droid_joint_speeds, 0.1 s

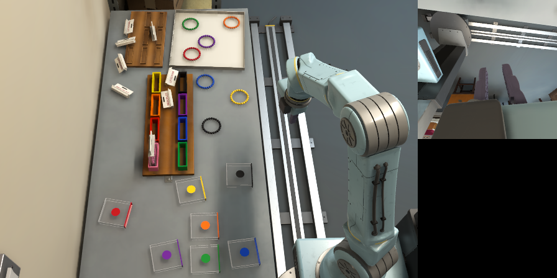R joints 52 15 -23 116 -9 60 -113, 189 -386 221, 0 0 -100, 32 -95 0, 25. Torso joints 493. Base. Camera 442 339 1281, -2 -53 -85, -100 3 0

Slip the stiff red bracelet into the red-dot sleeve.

[-0.06, 0.07, 0.12, 0.00, 0.02, -0.08, -0.14, 0.66, 0.000, 0.000, 0.000, 0.00]
